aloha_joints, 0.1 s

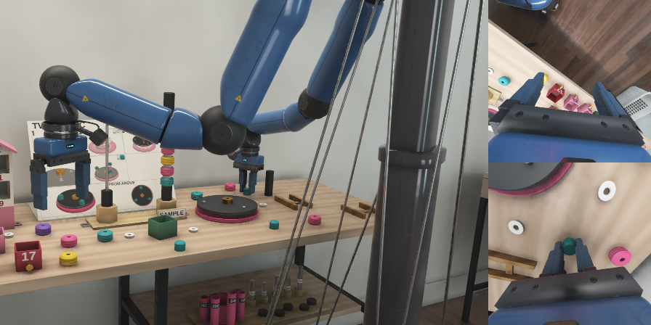R joints 23 21 55 0 -76 67, 508 -400 792, 0 0 -100, 100 0 0, 25. L joints 33 15 95 0 -110 -33, 449 453 959, 0 0 -100, 0 100 0, 94. Torso joints 788. Base. Camera -376 1167 1273, 49 -85 -21, -86 -51 6
[0.573, 0.256, 1.658, 0.000, -1.914, -0.573, 1.00, 0.405, 0.372, 0.957, -0.002, -1.327, 1.163, 0.27, 0.788, 0.000, 0.000, 0.000]

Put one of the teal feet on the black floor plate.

[0.574, 0.256, 1.657, 0.001, -1.914, -0.574, 1.00, 0.351, 0.291, 1.169, -0.003, -1.459, 1.164, 0.21, 0.788, 0.000, 0.000, 0.000]
